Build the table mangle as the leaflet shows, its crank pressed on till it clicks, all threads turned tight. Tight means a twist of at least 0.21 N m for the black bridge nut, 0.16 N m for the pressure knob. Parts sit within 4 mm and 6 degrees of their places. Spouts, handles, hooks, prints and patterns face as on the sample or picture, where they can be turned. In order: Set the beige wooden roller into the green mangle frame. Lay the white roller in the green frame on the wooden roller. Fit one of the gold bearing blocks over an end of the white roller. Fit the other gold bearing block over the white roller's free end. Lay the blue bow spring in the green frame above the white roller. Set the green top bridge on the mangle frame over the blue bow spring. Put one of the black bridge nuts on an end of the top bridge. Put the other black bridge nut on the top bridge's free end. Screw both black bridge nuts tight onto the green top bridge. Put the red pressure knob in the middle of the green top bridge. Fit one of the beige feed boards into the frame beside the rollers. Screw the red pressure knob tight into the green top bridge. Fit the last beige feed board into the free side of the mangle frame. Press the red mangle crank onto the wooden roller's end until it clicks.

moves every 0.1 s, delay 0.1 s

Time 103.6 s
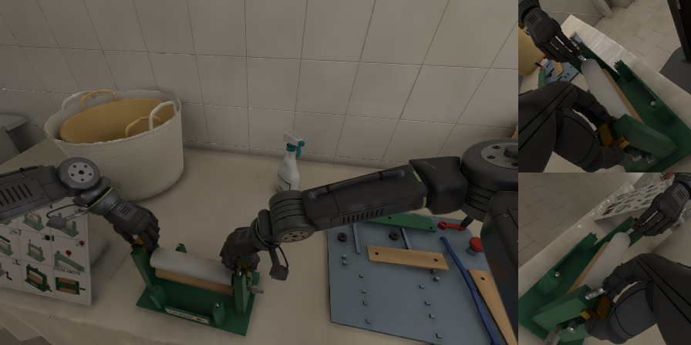C539 R491622313504600501402504521029t513519604i517560605m504561605r489555603l477556592e583553305 L430621327497600501402497522029t512482604i517441605m504440606r490446602l477446592e383557269

R500509498499502498500 L502510499501500505500
R500509499499502498500 L502510499501500506500
R499508499499501497500 L502508498501500506500
R499506499499501496500e490497504 L502507498501500505500
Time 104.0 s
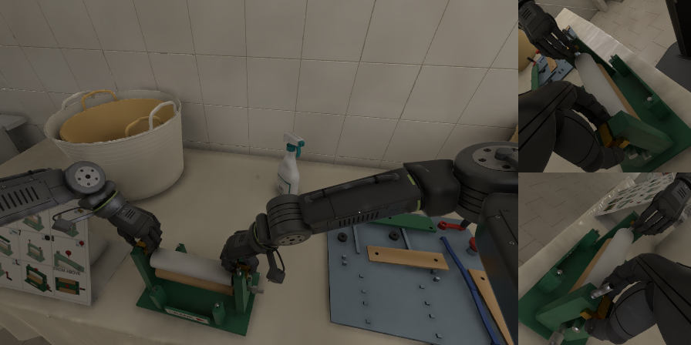C539 R491625313506600500403506523029t513519604i517560605m504560605r489555603l477556592e582555305 L430625327491600502403491522029t512482604i517441605m504440605r490447602l477446592e384558269

hold
R500501498 L501502499501500502500t502487497
hold
hold
